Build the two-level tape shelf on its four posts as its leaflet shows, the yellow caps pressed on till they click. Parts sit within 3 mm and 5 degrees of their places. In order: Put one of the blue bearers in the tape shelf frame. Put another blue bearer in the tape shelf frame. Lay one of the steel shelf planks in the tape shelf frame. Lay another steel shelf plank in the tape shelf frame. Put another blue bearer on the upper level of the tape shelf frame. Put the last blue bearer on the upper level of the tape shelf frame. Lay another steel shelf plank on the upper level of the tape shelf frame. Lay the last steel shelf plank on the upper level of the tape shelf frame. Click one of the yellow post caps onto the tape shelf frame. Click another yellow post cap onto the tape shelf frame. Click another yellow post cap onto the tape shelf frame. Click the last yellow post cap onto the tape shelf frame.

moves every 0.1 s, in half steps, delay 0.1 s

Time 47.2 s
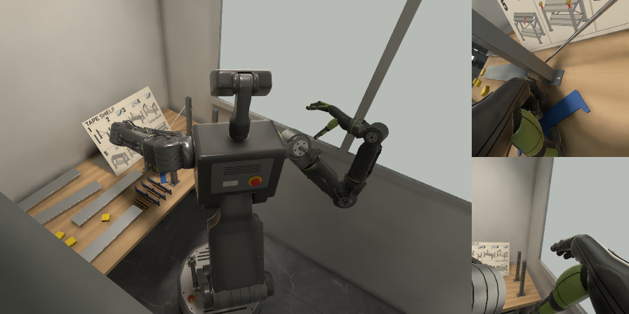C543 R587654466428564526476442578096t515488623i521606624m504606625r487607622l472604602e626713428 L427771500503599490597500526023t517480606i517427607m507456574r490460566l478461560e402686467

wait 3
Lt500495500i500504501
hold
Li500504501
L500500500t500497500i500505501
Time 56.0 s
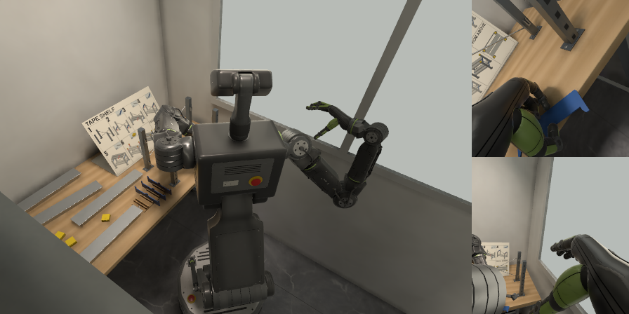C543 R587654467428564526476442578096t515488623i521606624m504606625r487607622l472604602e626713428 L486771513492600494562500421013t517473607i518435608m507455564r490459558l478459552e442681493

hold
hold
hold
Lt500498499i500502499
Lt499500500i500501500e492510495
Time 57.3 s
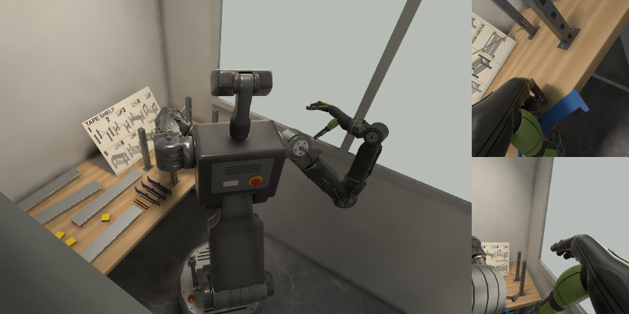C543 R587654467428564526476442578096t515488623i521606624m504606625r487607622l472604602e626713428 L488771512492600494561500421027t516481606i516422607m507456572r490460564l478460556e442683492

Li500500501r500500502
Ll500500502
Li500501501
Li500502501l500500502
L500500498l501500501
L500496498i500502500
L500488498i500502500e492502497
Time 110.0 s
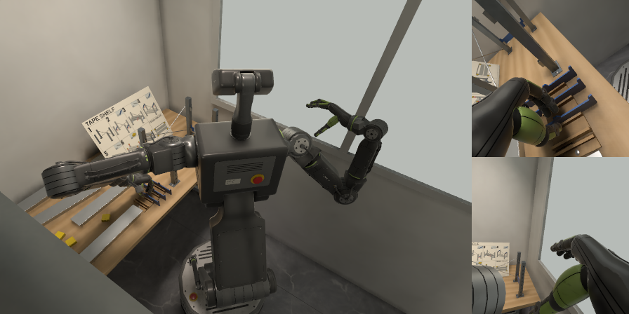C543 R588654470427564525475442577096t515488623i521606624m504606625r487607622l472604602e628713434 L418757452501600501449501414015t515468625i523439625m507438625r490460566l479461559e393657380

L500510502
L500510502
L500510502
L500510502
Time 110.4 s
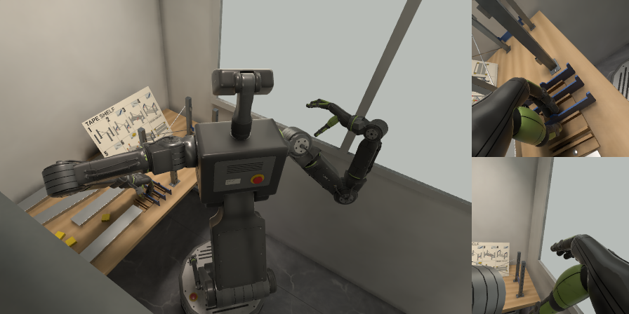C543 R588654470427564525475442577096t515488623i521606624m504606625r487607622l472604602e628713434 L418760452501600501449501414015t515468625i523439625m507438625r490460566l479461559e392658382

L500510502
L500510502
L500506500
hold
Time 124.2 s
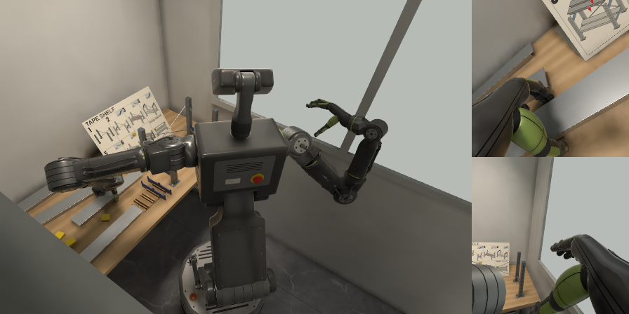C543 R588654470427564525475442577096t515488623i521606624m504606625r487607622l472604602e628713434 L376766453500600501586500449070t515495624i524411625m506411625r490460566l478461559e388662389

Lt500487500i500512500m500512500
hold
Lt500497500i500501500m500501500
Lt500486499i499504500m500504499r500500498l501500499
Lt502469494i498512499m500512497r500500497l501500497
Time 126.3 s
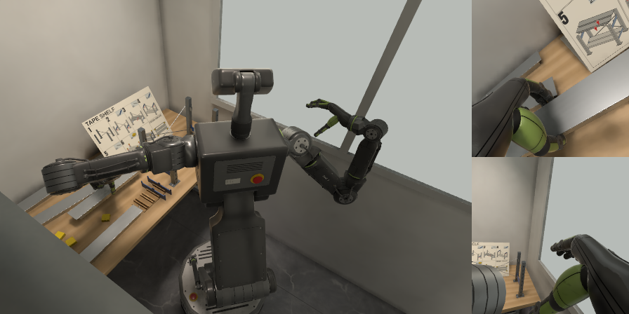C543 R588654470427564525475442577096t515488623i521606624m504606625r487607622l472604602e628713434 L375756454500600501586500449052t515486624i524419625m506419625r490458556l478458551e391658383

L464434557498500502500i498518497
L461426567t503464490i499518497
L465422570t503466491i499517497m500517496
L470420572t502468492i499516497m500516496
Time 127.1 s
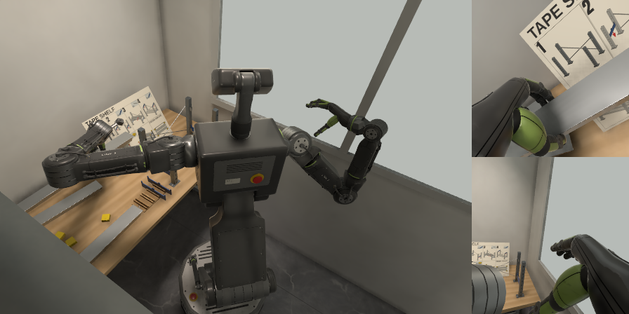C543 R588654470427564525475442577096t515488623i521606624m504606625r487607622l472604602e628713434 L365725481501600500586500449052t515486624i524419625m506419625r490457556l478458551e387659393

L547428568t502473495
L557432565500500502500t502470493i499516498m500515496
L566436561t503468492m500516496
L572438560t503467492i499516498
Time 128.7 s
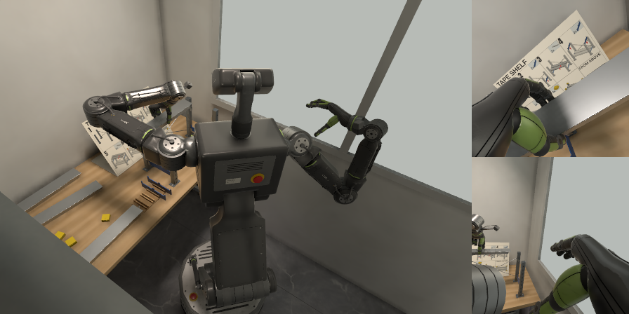C543 R588654471427564525475442577096t515488623i521606624m504606625r487607622l472604602e628713434 L434700515499600501586501448052t515486624i524419625m506419626r490457556l478458551e393652458

L553588518t502472494i499514498e539534561
L549590520e538540555
L547592520m500514497
L547590520
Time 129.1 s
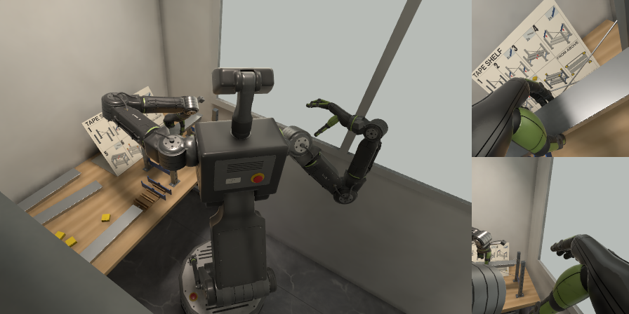C543 R588655471427564525475442577096t515488623i521606624m504606625r487607622l472604602e628713434 L447723520499600500586501449052t515486624i524419625m506419625r490457556l478458551e404661475

L541584517t502470493i499515498m500515496
L535580513
L521562508e529534520
L506540500
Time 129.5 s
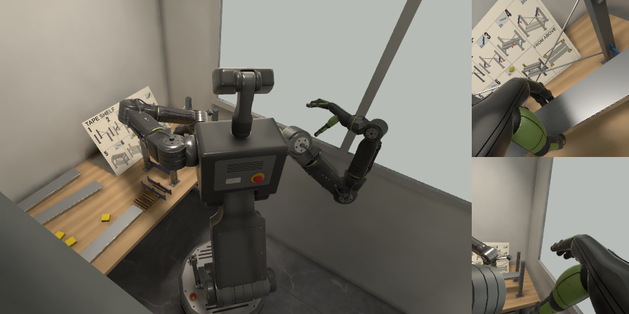C543 R588654471427564525475442577096t515488623i521606624m504606625r487607622l472604602e628713434 L455740524499600500586501449052t515486624i524419625m506419625r490457556l478458551e411670481

L498518498
hold
hold
hold
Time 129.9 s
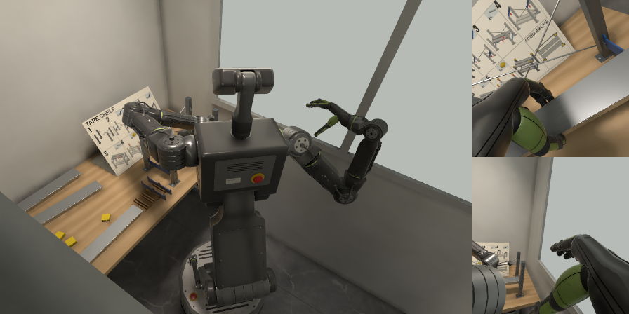C543 R588654471427564525475442577096t515488623i521606624m504606625r487607622l472604602e628713434 L456746524499600501586501449052t515486624i524419625m506419625r490457556l478458551e413673482

hold
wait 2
L496496496
hold
hold
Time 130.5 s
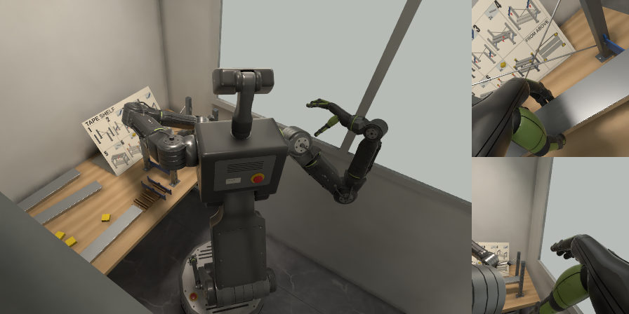C543 R588654471427564525475442577096t515488623i521606624m504606625r487607622l472604602e628713434 L456746524499600501586501449052t515486624i524419625m506419625r490457556l478458551e412673482

hold
L500498498498500500500
L504502496
L506504496498498500500
L502506496
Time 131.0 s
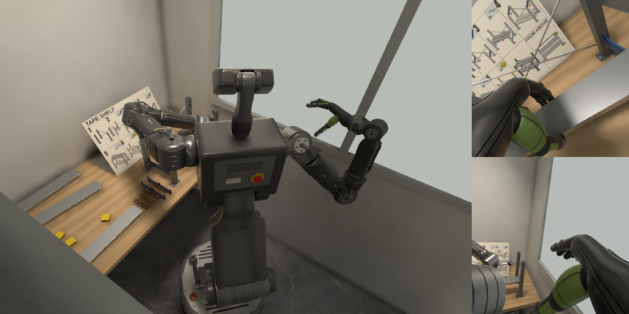C543 R588654471427564525475442577096t515488623i521606624m504606625r487607622l472604602e628713434 L457746523499600500586500449052t515486624i524419625m506419625r490457556l478458551e413673482

L500508498
L500508498t503470493
L500508498
L498508498
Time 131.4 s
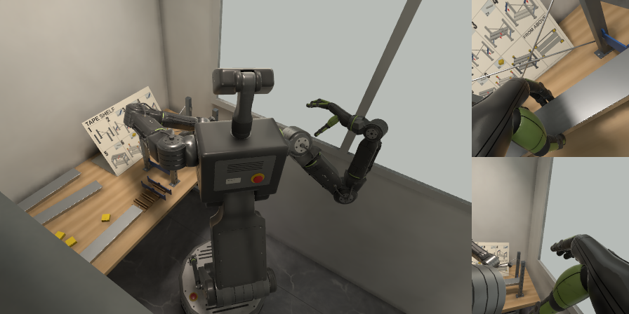C543 R588654471427564525475442577096t515488623i521606624m504606625r487607622l472604602e628713434 L457748523499600499586500450052t515486624i524419625m506419625r490457556l478458551e414674482

L498508498
L498508498
L498508498
L498508498
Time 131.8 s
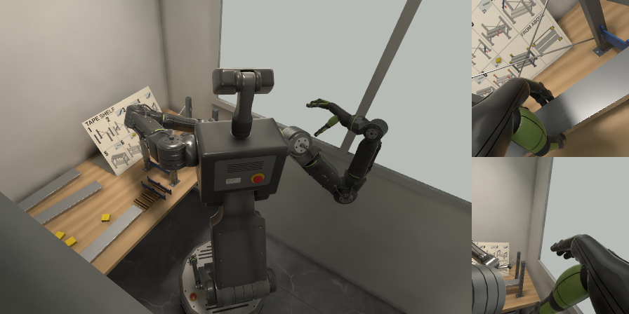C543 R588654471427564525475442577096t515488623i521606624m504606625r487607622l472604602e628713434 L457751523499600499586500449052t516486624i524419625m506419625r490457556l478458551e414676482

L498508498
L498506500
hold
L498500498
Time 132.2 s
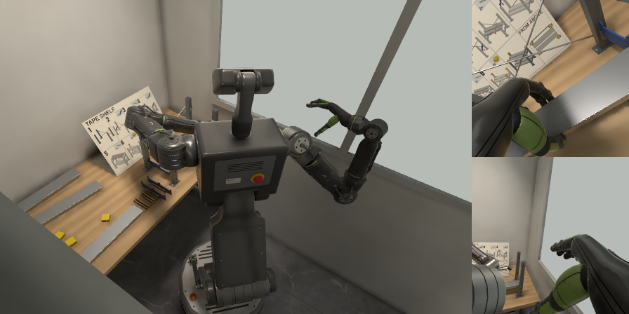C543 R588654471427564525475442577096t515488623i521606624m504606625r487607622l472604602e628713434 L457753523499600499586500449052t516486624i524419625m506419625r490457556l478458551e414677482

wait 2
L498500498t501484498i499508500m499508499
Lt499500500i500500501m500501500
Lt500502500i500498500m500498500
Lt500504500i500496500m500496500
Lt500509499i500493499m500492499r500501502l500501501
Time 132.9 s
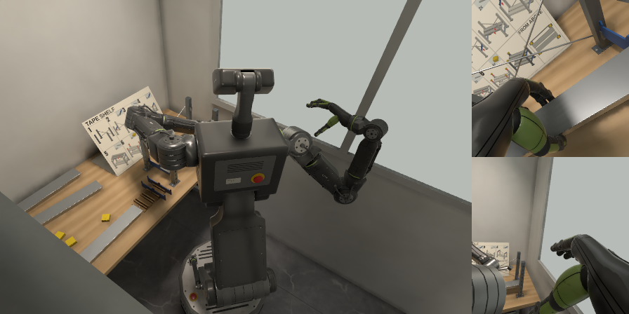C543 R588654471427564525475442577096t515488623i521606624m504606625r487607622l472604602e628713434 L457753523499600499586500449057t516489624i524417626m506417626r490457556l478458551e414677482

Lt500507500m500493500r500503503l501503503
Lt500504500i500499500m500499500r500502506l500502505
Lt500499500r500501504l500501503
Lr500500503l500500502
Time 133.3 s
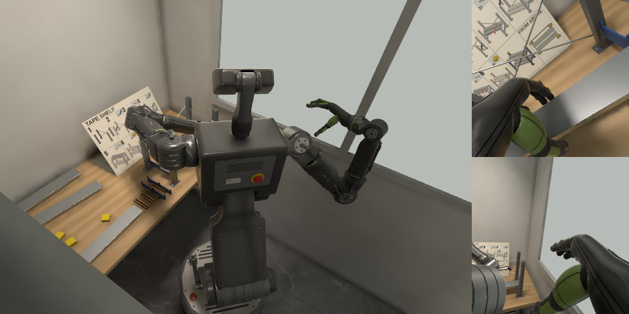C543 R588654471427564525475442577096t515488623i521606624m504606625r487607622l472604602e628713434 L457753523499600499586500449069t516495624i524412625m506411625r490460560l478461555e414677482

Lr500500502l501500502
Lr500500502
Lr500500502
Lr500500502l500500502
Lr500500502
Lr500500502l500500502
L498492498t499504501i500495500m500496500
L498480498
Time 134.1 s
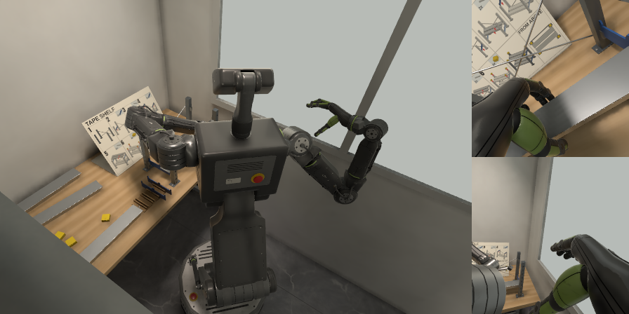C543 R588654471427564525475442577096t515488623i521606624m504606625r487607622l472604602e628713434 L457753523499600499586500449065t516493624i524413626m506413625r490460565l478461559e414677482

L496464498t500503500m500496500e496474502
L492450497
L476438494
L455430491
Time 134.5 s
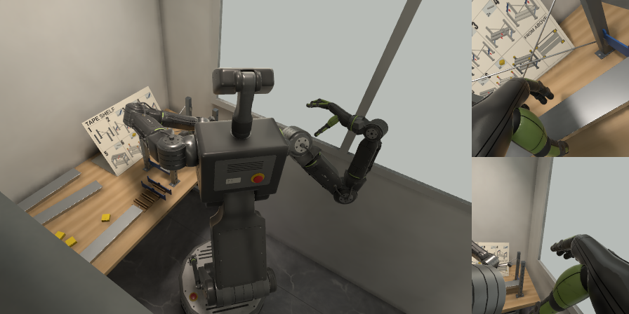C543 R588654471427564525475442577096t515488623i521606624m504606625r487607622l472604602e628713434 L457746523499600499586500449073t515497625i524409626m506409625r490460566l478461559e413673482

L437424487
L427424484498502500500e440448443
L423422482e443446433
L423422482500502500500
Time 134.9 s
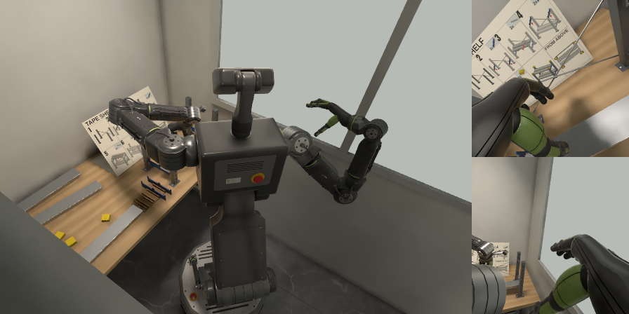C543 R588654471427564525475442577096t515488623i521606624m504606625r487607622l472604602e628713433 L444730520499600499586500449074t515497624i524408626m506409625r490460566l479461559e401663472

L421424480
L420426476
L420432468500502500500
L417438460
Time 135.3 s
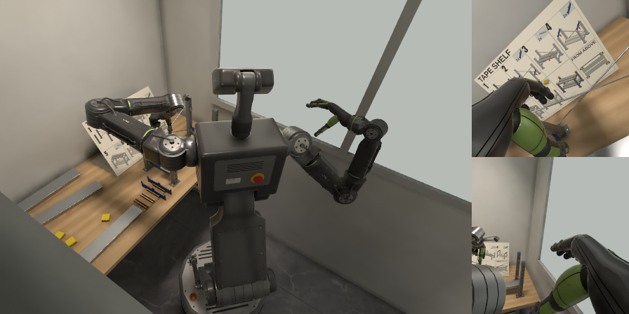C543 R588654471427564525475442577096t515488623i521606624m504606625r487607622l472604602e628713434 L427713516500600499585500448074t515497624i524408626m506409625r490460566l479461559e390655455

L417446452500502502500
L420458442500502502500
L419474434500504500500
L419492430
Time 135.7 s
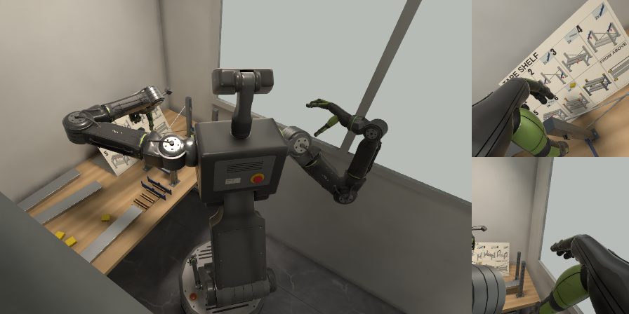C543 R588654471427564525475442577096t515488623i521606624m504606625r487607622l472604602e628713434 L409701505499600499584500446074t515497624i524408626m506409625r490460566l479461559e383655431

L419510430500502500500
L421526432500504500500
L423536434500504500500
L425544436500504500500e532538398
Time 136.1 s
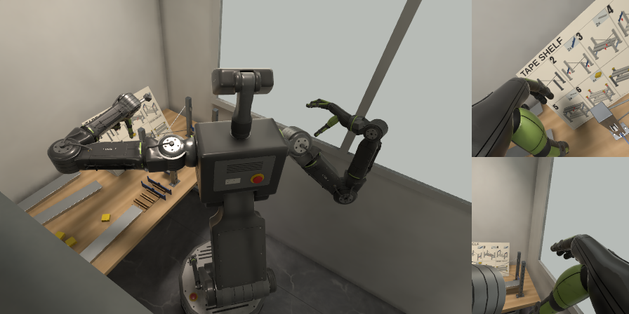C543 R588654470427564525475442577096t515488623i521606624m504606625r487607622l472604602e628713433 L391703490500600500583500444074t515497624i524408626m506409625r490460566l479461559e383662405

L426552440500504502500e535538414
L428556442500504500500e536526424
L428558440500504500500e537518433
L430558441500504500500
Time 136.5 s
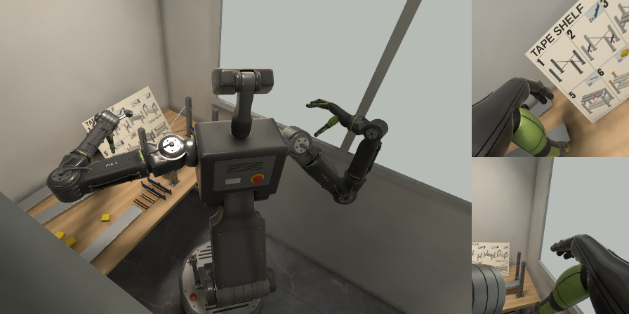C543 R588654470427564525475442577096t515488623i521606624m504606625r487607622l472604602e628713433 L375714476500600500581500441074t515497624i524408626m506409625r490460566l479461559e391669385

L432558441
L432558441500502500500
L434558441e525510468
L434558439500502502500
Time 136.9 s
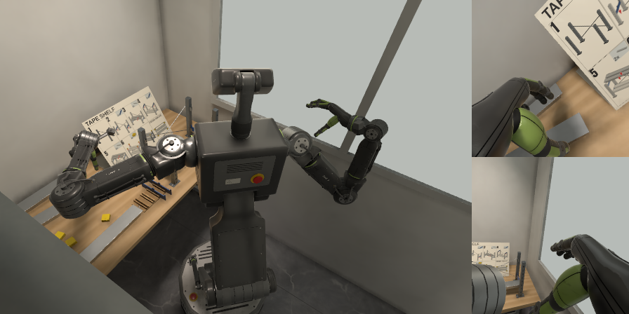C543 R588654470427564525475441577096t515488623i521606624m504606625r487607622l472604602e628713433 L359728462501600500579499439074t515497624i524408626m506409625r490460566l479461559e397671374

L437558437
L437558435e511502487
L437556435500500500500e502504498
L437556435e496502506
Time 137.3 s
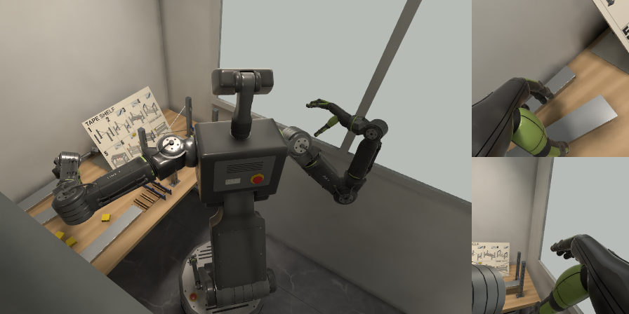C543 R588654470427564525475441577096t515488623i521606624m504606625r487607622l472604602e628713434 L344741448500600500579500438074t515497624i524408626m506409625r490460566l479461559e401672370

L442558441500502500500e491504511
L453560452e489510517
L470550470
L489538487
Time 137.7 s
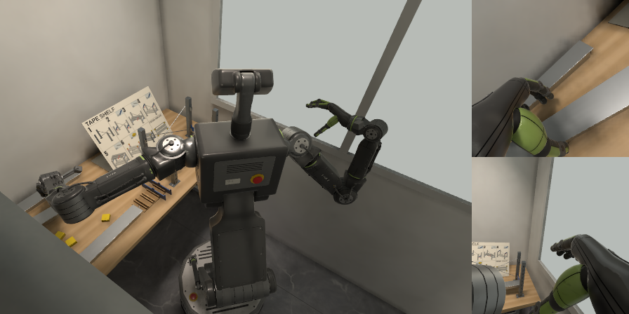C543 R588654470427564525475441577096t515488623i521606624m504606625r487607622l472604602e628713434 L332754435501600500578499437074t515497624i524408626m506409625r490460566l479461559e399673372

L500524498
L502508502
hold
hold
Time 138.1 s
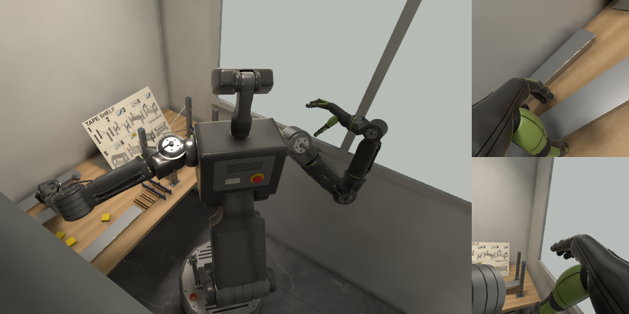C543 R588654470427564525475442577096t515488623i521606624m504606625r487607622l472604602e628713433 L330760433500600500578500437074t515497624i524408626m506409625r490460566l479461559e398674374

hold
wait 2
L504498504
hold
L502498504
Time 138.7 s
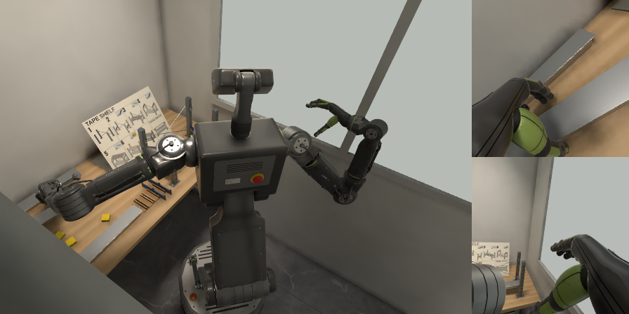C543 R588654470427564525475442577096t515488623i521606624m504606625r487607622l472604602e628713433 L330760433500600500578500437074t515497624i524408626m506409625r490460566l479461559e397674375

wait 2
L502498502
L502502502
L502506502500498502500
L502508502
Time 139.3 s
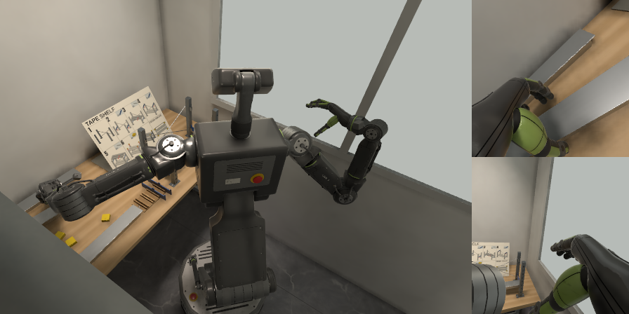C543 R588654470427564525475442577096t515488623i521606624m504606625r487607622l472604602e628713433 L330761434500600500578500437074t515497624i524408626m506409625r490460566l479461559e397674375

L502510504
L500510502
L500508502
L502508502
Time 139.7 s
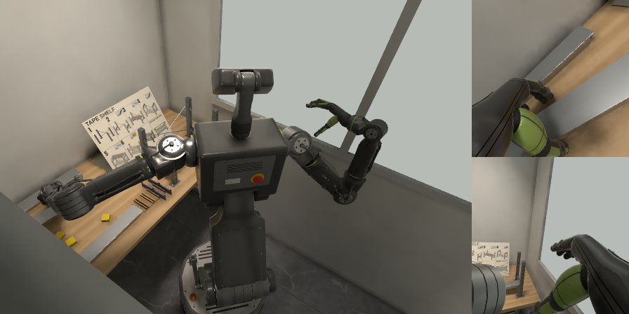C543 R588654470427564525475442577096t515488623i521606624m504606625r487607622l472604602e628713433 L330763434500600500579501438074t515497624i524408626m506409625r490460566l479461559e397675376

L502508502
L500508502
hold
hold
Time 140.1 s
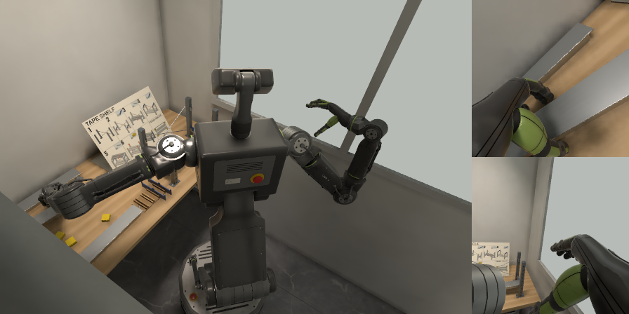C543 R588654470427564525475442577096t515488623i521606624m504606625r487607622l472604602e628713433 L330766434500600500579500438074t515497624i524408626m506409625r490460566l479461559e396675377

hold
Lt500492500i500506500m500507500
Lt500487500i500511500m500512500
Lt500487500i500511500m500512500
Lt499500500i500506500m500502500
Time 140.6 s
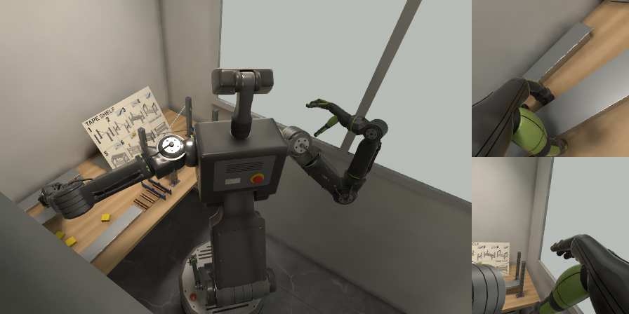C543 R588654470427564525475442577096t515488623i521606624m504606625r487607622l472604602e628713433 L330766434500600500579501438062t515491624i524414626m506415626r490460566l479461559e396675377

Lt500489499i499503500m500504499r500500499l500500499
Lt502472495i498510499m500512497r500500497l501500497
Lt504457488i498518497m499520494
L502498502t504460488i499519497r500500497
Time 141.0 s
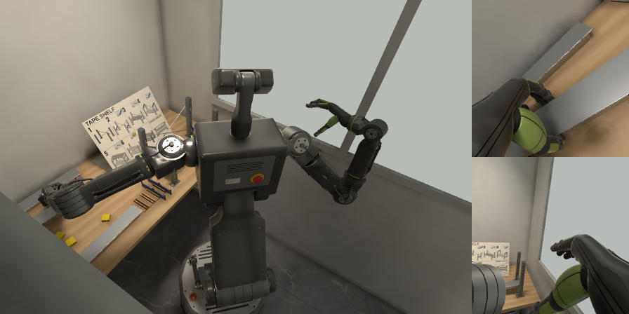C543 R588654470427564525475442577096t515488623i521606624m504606625r487607622l472604602e628713433 L330766434500600500579501438053t515486624i523418626m506418625r490460564l479461558e396675377

L502496502t504458486i499523495m499524493r500500497l501500498
L502490502l501500498
L500480502t503459487i498523496r500500497l500500498
L500466502t503462489i498520497m500521495r500500497l500500498
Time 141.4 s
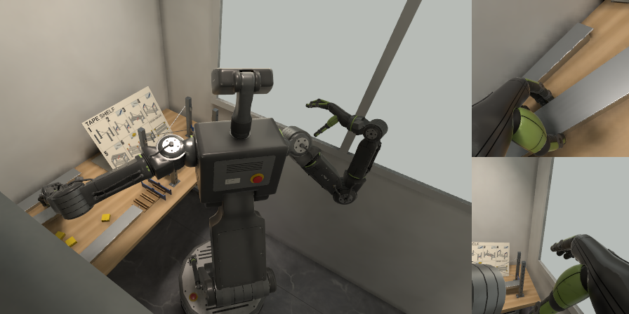C543 R588654470427564525475442577096t515488623i521606624m504606625r487607622l472604602e628713433 L330765434500600500579501438052t515485624i524419625m506419625r490460561l479461555e396675376

L502458502t502467492i498516498m500518496l500500498
L502464502t502472494i499514499m500515497r500499498l500499498e509498485
L502474502t501476495i499511498m499513497r500499498
Lt501479497i500510499m499512498l500499499
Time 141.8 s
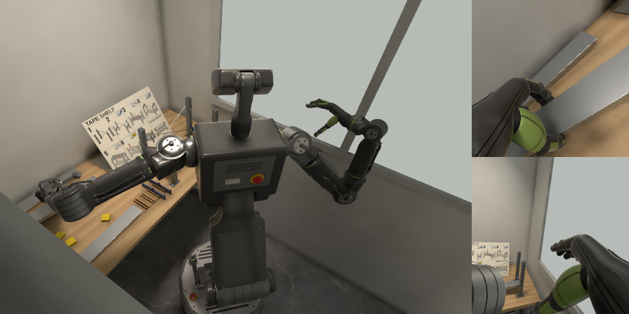C543 R588654470427564525475442577096t515488623i521606624m504606625r487607622l472604602e628713434 L330758433500600500579501438052t515486625i524419626m506419626r490460558l479460553e398673373

L500494504t501480497r500499499l500499499
Lt501475495i499512499m500514497
Lt502469493i499515498m500516496r499499499l500499499
L502494504t503462489i498518497m500520494r499499499
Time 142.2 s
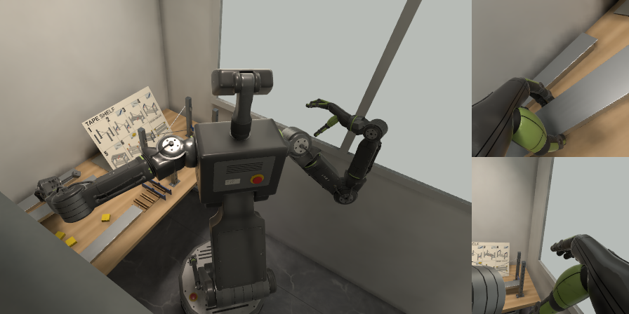C543 R588654470427564525475442577096t515488623i521606624m504606625r487607622l472604602e628713434 L330757434500600500579500438053t515486625i524419625m506419626r490459557l478459551e398673373

L506482506t503460488i498520497m499521494
L513468513500498500500r500499499
L524450530
L533432545500498500500t502463489i499519497m500520494r500499500
